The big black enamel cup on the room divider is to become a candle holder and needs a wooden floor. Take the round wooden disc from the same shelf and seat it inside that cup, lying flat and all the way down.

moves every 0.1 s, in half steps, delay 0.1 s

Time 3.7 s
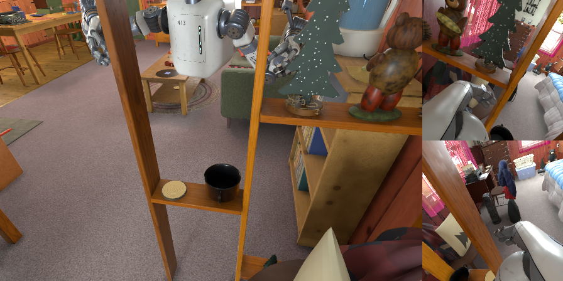C535 R432543437577558473466502406096t515488623i521606624m504606625r487607622l472604602e375551525 L544561430421555471467502594059t515491624i524419625m506415625r490460566l479461560e565590508

L422562459507522486500t500490500i500505500m500511500
L418564463505522485500t500498500i500504500m500505500
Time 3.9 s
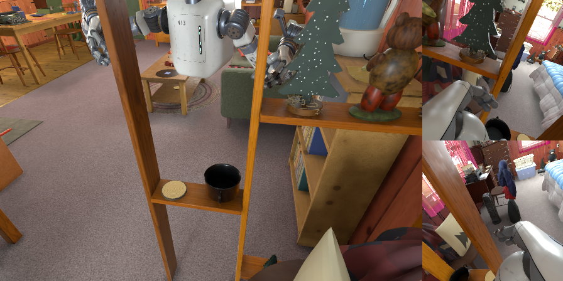C535 R432543437577558473466502406096t515488623i521606624m504606625r487607622l472604602e375551525 L535569426422560480476501597045t515484624i524426625m506423625r490460566l479461560e566590505

L416564467504520482500t500498500m500503500
L413562474501518483500i500502500
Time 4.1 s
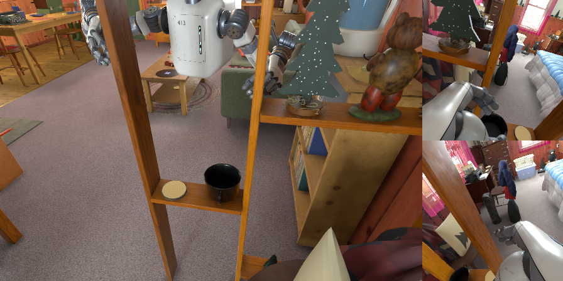C535 R432542437577558473466502406096t515488623i521606624m504606625r487607622l472604602e375551525 L526576422425565488484499599040t515482625i524427625m506427625r490460566l479461560e566591502

L413558479498516481500t501490498i499505499m500506498r500500498l500500498
L411558478494512480500t500497500i500501500m500502500r500500499l500500499
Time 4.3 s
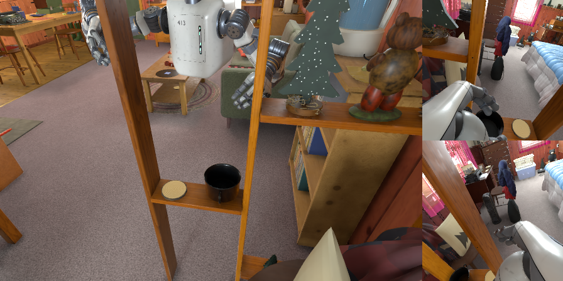C535 R432542438577558473466502406096t515488623i521606624m504606625r487607622l472604602e375551525 L515585419430571495493500600034t515478624i524429625m506429625r490460566l479461559e566591499

L413558474489508477500i500498500m500499500l500500501
L417560470483502474500t499503501r500500501l500500501
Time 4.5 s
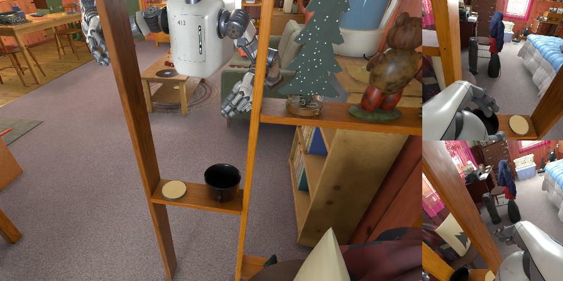C535 R432543437577558473466502406096t515488623i521606624m504606625r487607622l472604602e375551525 L506592417436577495496504600033t515477624i524429625m506430625r490460565l479461559e564593494

L417562465479498470500
L421562467476498471500t500501500
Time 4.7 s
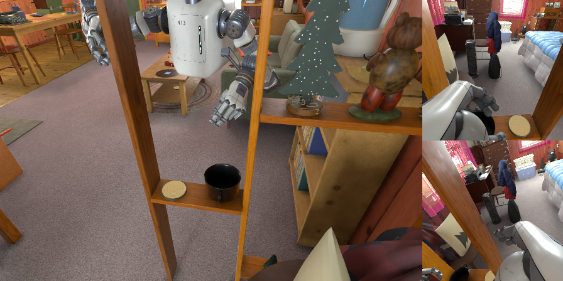C535 R432543437577558473466502406096t515488623i521606624m504606625r487607622l472604602e375551525 L499597414442581491497509600035t515478625i524428625m506428625r490460566l479461559e559596490

L423562470473500472500
L428562475470500475500
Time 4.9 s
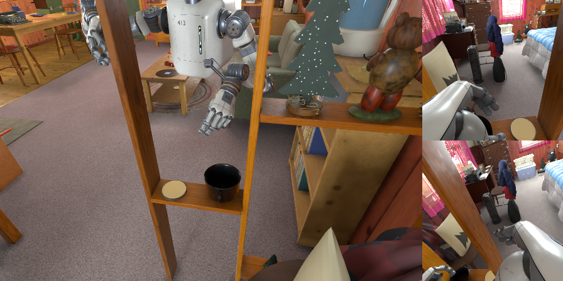C535 R432543437577558473466502406096t515488623i521606624m504606625r487607622l472604602e375551525 L491605410452586484499518598036t515479625i524427625m506428625r490460566l479461559e552599489

L433560477469500476500
L436560481469500476500
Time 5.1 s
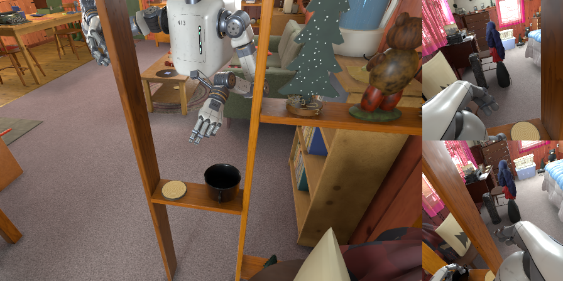C535 R432542437577558473466502406096t515488623i521606624m504606625r487607622l472604602e375551525 L482613407462588472503531595036t515479624i524427625m506428625r490460566l479461559e545602490

L439558484469502476500e448514515
L444558487466504477500e467508504
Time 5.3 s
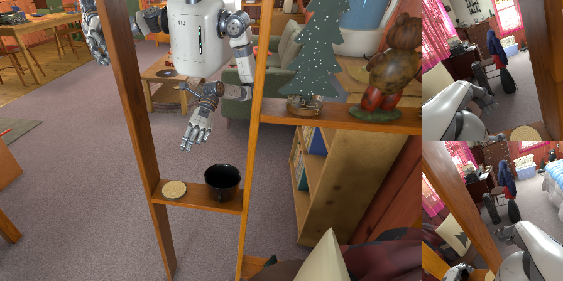C535 R432542437577558473466502406096t515488623i521606624m504606625r487607622l472604602e375551525 L478618405468588465506539592036t515479624i524427625m506428625r490460566l479461559e539603492

L452554488467504480500e478504496
L456556490468506483500e479502492
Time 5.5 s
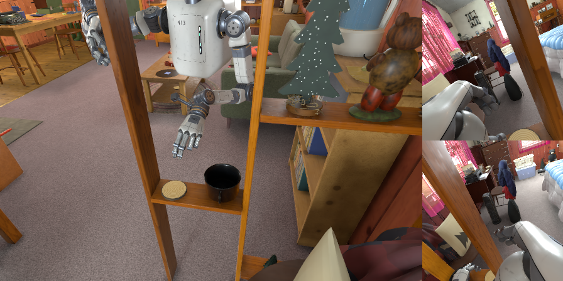C535 R432543437577558473466502406096t515488623i521606624m504606625r487607622l472604602e375551525 L472624403474585455511549586036t515479624i524427625m506428625r490460566l479461559e537604492

L464552492472506484500e483502490
L473546496477506487500e489500486
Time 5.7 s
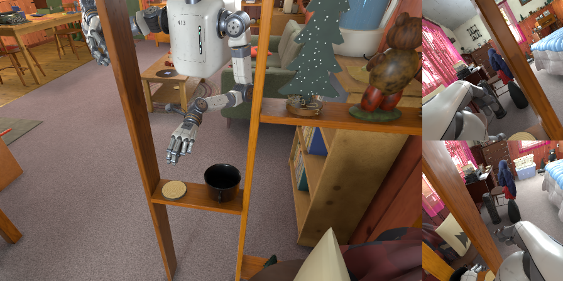C535 R432542437577558473466502406096t515488623i521606624m504606625r487607622l472604602e375551525 L468630402478581446517557580036t515479624i524427625m506428625r490460566l479461559e535604491

L481536498484506492500e492500483
L490522498491504496500e499500488
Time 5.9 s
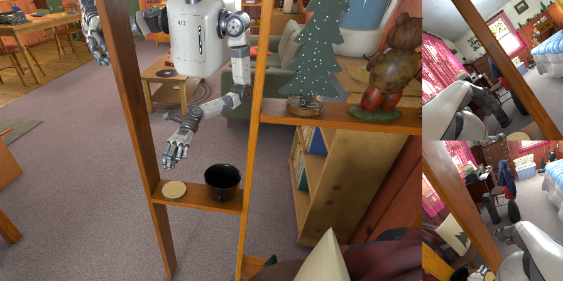C535 R432542437577558473466502406096t515488623i521606624m504606625r487607622l472604602e375551525 L465635401481577440522563574036t515479624i524427625m506428625r490460566l479461559e534604489

Le500500496
hold
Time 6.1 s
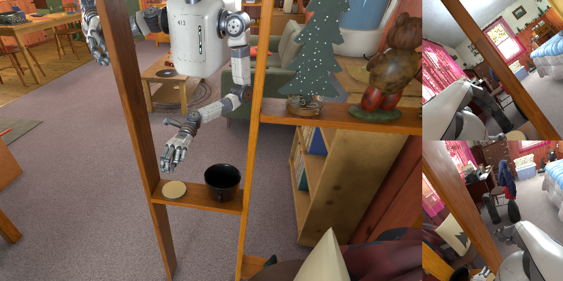C535 R432543437577558473466502406096t515488623i521606624m504606625r487607622l472604602e375551525 L465636401481577439523564573036t515479624i524427625m506428625r490460566l479461559e534604488

hold
L496510461508510497500
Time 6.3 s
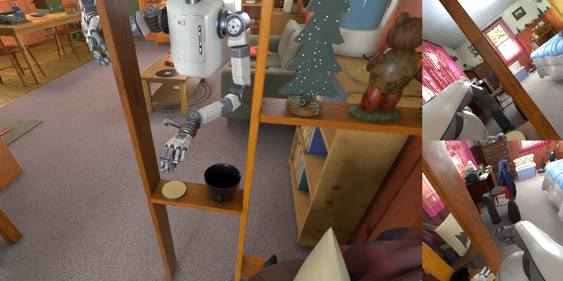C535 R432542437577558473466502406096t515488623i521606624m504606625r487607622l472604602e375551525 L465636401481577439523564573036t515479624i524427625m506428625r490460566l479461559e534604488

L493520421514522493500
L494520411514524493500
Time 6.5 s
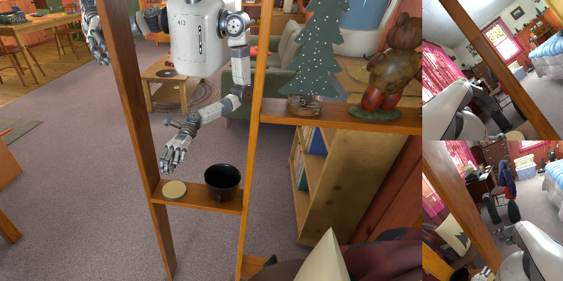C535 R432542437577558473466502406096t515488623i521606624m504606625r487607622l472604602e375551525 L464639393478580444530560574036t515479624i524427625m506428625r490460566l479461559e534603480

L494522420514522493500
L493522435512516494500
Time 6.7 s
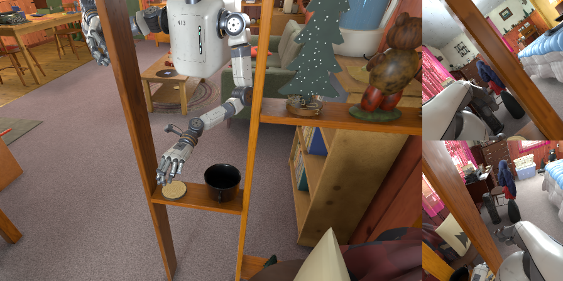C535 R432542437577558473466502406096t515488623i521606624m504606625r487607622l472604602e375551525 L464640387476583449535556575036t515479624i524427625m506428625r490460566l479461559e534599470

L493524444509508495500
L494524457506504496500
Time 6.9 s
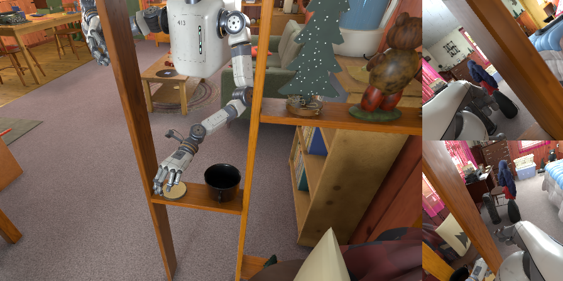C535 R432543437577558473466502406096t515488623i521606624m504606625r487607622l472604602e375551525 L463643380476585453540553575036t515479624i524427625m506428625r490460566l479461559e532596463

L493524468504502497500
L497520483
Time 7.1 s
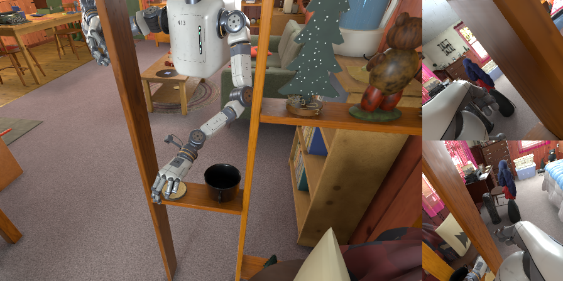C535 R432543437577558473466502406096t515488623i521606624m504606625r487607622l472604602e375551525 L463646376476586455541551576036t515479624i524427625m506428625r490460566l479461559e528595460

L498516495
L500512504
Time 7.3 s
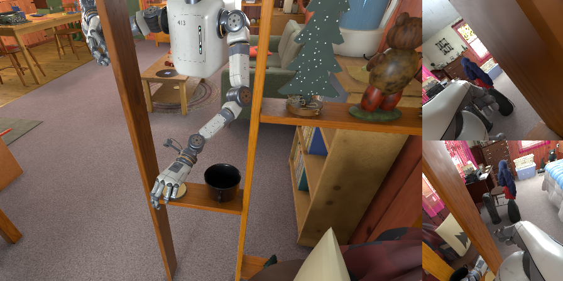C535 R432543437577558473466502406096t515488623i521606624m504606625r487607622l472604602e375551525 L463648374476587456541550576036t515479624i524427625m506428625r490460566l479461559e526595461

L502506510
L504502515
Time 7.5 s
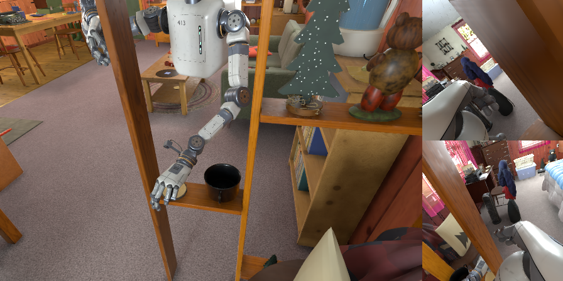C535 R432542437577558473466502406096t515488623i521606624m504606625r487607622l472604602e375551525 L462649375476587456541550576036t515479624i524427625m506428625r490460566l479461559e526596462

L506502520
L505502527e523504511
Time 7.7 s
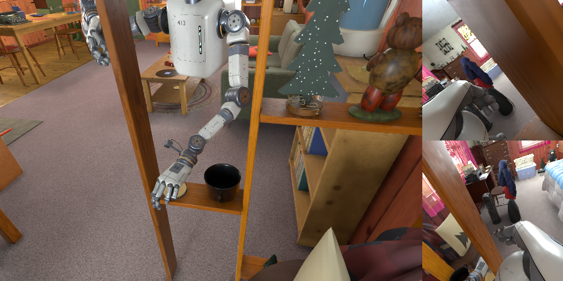C535 R432542437577558473466502406096t515488623i521606624m504606625r487607622l472604602e375551525 L463649377476586456541550576034t515477624i524427625m506428625r490460566l479461559e527597463

L506502529e525506512
L506504529t500505501
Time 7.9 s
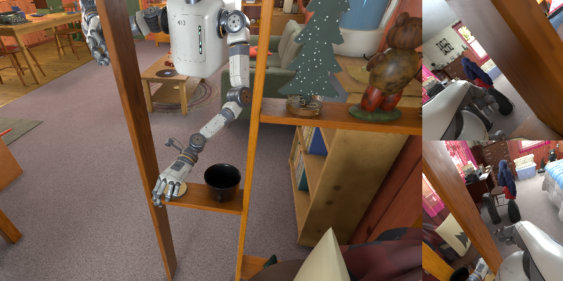C535 R432542438577558473466502406096t515488623i521606624m504606625r487607622l472604602e375551525 L463649379476586455541550576032t515474624i524427625m506428625r490460566l479461559e530597464

L505502527t500506501
L509488524497496501500t500507501
